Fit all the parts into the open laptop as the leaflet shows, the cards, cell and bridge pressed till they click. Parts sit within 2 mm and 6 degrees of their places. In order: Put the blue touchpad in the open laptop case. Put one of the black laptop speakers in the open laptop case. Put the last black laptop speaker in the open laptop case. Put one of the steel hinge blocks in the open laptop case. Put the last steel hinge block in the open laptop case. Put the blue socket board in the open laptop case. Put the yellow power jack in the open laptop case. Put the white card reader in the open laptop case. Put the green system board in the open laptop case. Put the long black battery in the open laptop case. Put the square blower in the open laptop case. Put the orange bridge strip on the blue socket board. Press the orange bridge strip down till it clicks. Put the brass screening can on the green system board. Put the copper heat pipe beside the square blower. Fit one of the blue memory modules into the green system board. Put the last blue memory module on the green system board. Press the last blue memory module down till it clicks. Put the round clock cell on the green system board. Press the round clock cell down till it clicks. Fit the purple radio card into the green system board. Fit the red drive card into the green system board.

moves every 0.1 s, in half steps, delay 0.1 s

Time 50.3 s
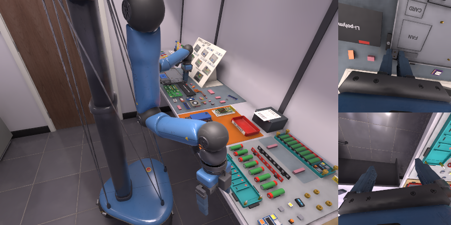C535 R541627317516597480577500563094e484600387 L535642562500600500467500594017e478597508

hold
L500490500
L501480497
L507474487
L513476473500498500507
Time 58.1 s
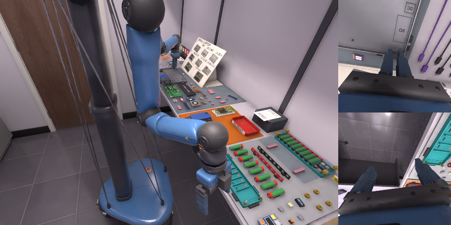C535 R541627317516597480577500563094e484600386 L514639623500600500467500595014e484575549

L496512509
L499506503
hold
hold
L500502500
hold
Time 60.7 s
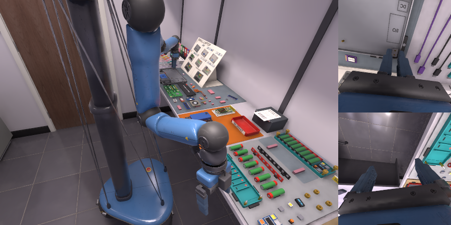C535 R541627317516597480577500563094e484600387 L514640624500600500467500594017e484576549

L509486453500484500500
L513494433500478500500
L517500415500472500500
L518500403497466499500
L520500398497464499500
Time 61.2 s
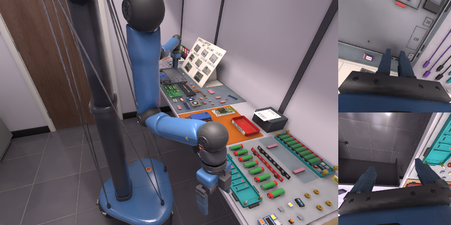C535 R541627317516597480577500563094e484600387 L518637606500600501448499585035e482588532

L520500398500466500500
L519502396500466500500
L520502398497464499500
L520500398497464499500
L521500397498466501500
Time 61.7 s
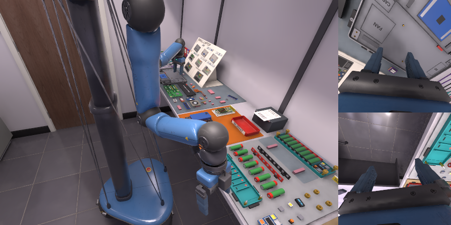C535 R541627317516597480577500563094e484600387 L522637580500600501425500566056e478595516

L520502398498466501500
L520502398499464498500
L520500398499464498500
L521500397498466501500
L521500397498466501500
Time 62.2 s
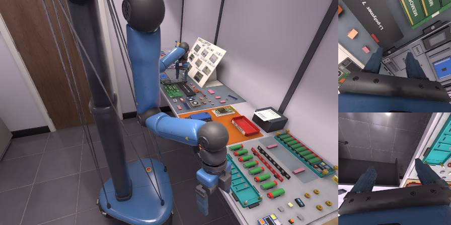C535 R541627317516597480577500563094e484600387 L528637549500600501406500534056e469599498

L521502397499464498500
L520502398499464498500
L520500398497466499500
L521500397497466499500
L522500399500466500500
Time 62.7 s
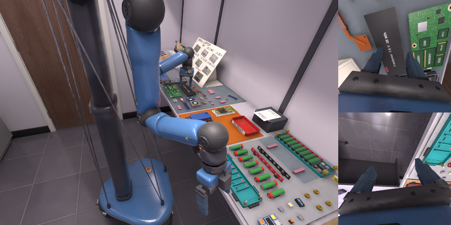C535 R541627317516597480577500563094e484600387 L533637523500600501400500504056e463600492

L521500404500468500500
L519502414497470499500
L515502432497476499500
L511502452497484499500
L509506473497490499500
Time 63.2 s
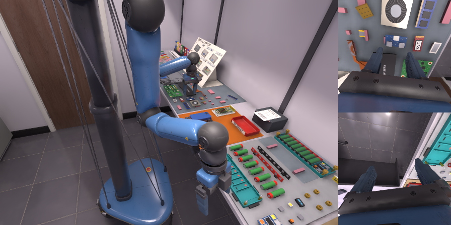C535 R541627317516597480577500563094e484600387 L538637499500600501403500475056e461600492

L505510488
hold
L500502500500500500500
hold
hold
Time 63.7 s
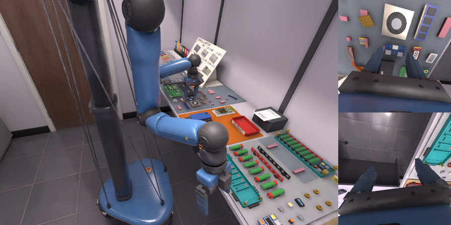C535 R541627317516597480577500563094e484600387 L539639495500600500404500471056e462600492

L500504500
L500508500
L500512500
L500514500
L500510500
L500506500
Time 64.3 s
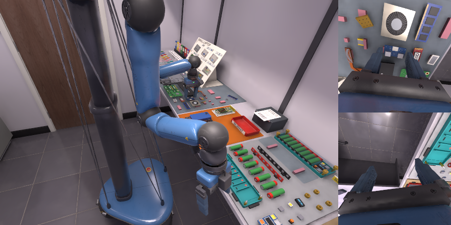C535 R541627317516597480577500563094e484600387 L539641495500600500404500471056e461600492

L500506500
L500506500
L500504500
L500502500
L500502500
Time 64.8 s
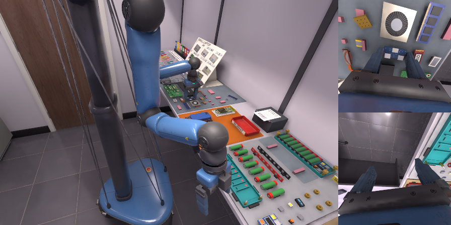C535 R541627317516597480577500563094e484600387 L539643495500600500404500471056e461600492

L500500500500500500488
hold
hold
hold
hold
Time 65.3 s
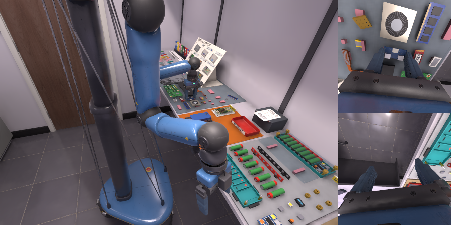C535 R541627317516597480577500563094e484600387 L539643495500600500404500471045e461600492

L500500500500500500497
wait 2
L498490501
L499480503
L497474513
L491472527
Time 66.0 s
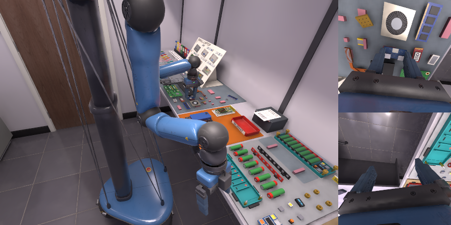C535 R541627317516597480577500563094e484600387 L539640496500600500404500471045e461600492

L485480546
L481494564
L477500582
L471500593
L470500599
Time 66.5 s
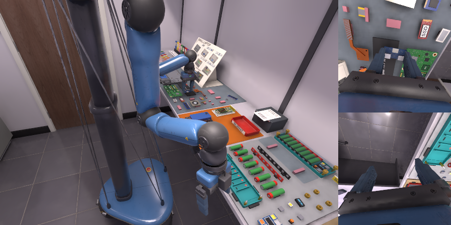C535 R541627317516597480577500563094e484600386 L534637512500600500404500471045e460600492

L470500599
L471500598503498501500
L472500600
L472500600
L471500600
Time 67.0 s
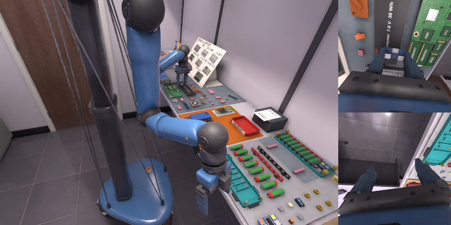C535 R541627317516597480577500563094e484600386 L525637542500600500405500470045e464599495

L471500600
L471498600500498500500
L472498600
L472500600
L471500600503500501500
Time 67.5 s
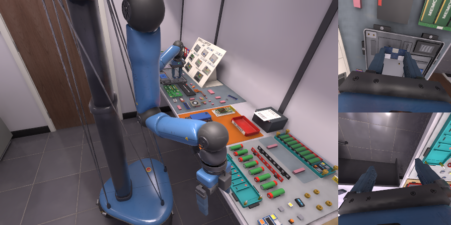C535 R541627317516597480577500563094e484600386 L518637567501600499405500469045e470598504

L471498600
L471498600503498501500
L471498598
L471500598
L471500598
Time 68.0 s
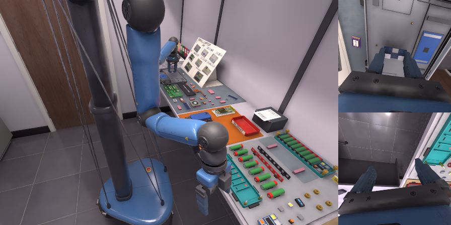C535 R541627317516597480577500563094e484600386 L509637595500600500405500468045e475593521

L475498591
L477498582500498500500
L481506564
L486514543
L494514523
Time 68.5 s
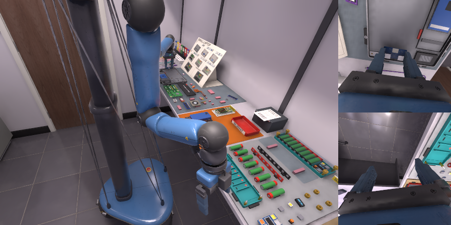C535 R541627317516597480577500563094e484600386 L503639616500600499405500467045e477584540

L498510510
L501506502
hold
hold
hold
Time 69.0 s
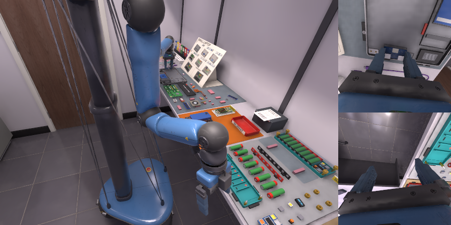C535 R541627317516597480577500563094e484600386 L502641618500600500405500467045e477582543

L500500500
L500502500
L500506500
L500510500
L500508500
L500506500
